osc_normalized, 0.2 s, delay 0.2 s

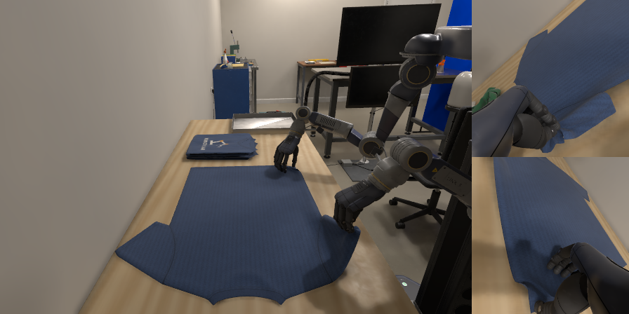R 493 -282 20, 0 0 -100, 68 73 0, 54, tips 15 12 125, 21 81 125, 4 81 125, -12 82 122, -27 84 109. L 398 191 90, 0 0 -100, -100 -4 0, 0, tips 12 -43 123, 21 -45 124, 1 -51 126, -12 -47 122, -27 -49 109. Base. Camera 646 801 570, 7 -91 -42, -100 -6 -3

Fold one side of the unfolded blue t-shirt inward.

[-0.004, 0.001, -0.007, 0.000, 0.000, 0.000, -0.13, 0.000, 0.000, 0.000, 0.000, 0.000, 0.000, 0.000, 0.000, 0.000, 0.000, 0.000, 0.000, 0.000, 0.000, 0.000, 0.000, 0.000, 0.000, 0.000, 0.000, 0.000, 0.99, 0.000, 0.000, 0.000, 0.000, 0.000, 0.000, 0.000, 0.000, 0.000, 0.000, 0.000, 0.000, 0.000, 0.000, 0.000, 0.000, 0.000, 0.000]
